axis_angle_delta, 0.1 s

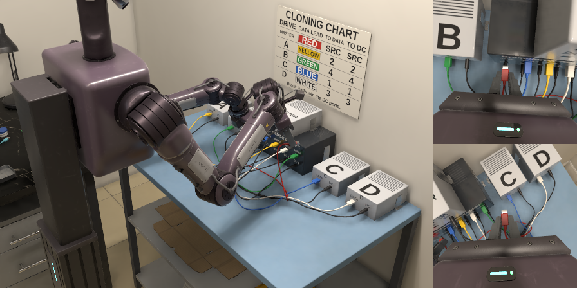R 607 -142 185, 40 -19 -90, -45 -90 -1, 15. L 654 108 83, 42 0 -91, 0 -100 0, 15. Base. Camera -398 -1091 995, 51 69 -52, 80 -60 -1

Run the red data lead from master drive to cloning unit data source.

right position: 0.5 4.2 0.4; rotation: 0.02 0.08 1.00 9.0; gripper: 0.0
left position: 0.0 0.0 0.0; rotation: -0.34 0.36 0.87 0.1; gripper: 0.0
base: 0.0 0.0 0.0
